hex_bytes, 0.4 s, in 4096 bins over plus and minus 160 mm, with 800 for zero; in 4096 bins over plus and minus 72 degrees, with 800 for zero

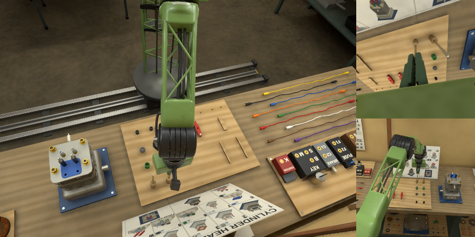R 40 741 249, 0 100 0, -94 0 -34, 4. Base. Camera 864, 8 85 53, 100 -9 0

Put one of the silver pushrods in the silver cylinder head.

7EA8504A3800800800FFD800800800
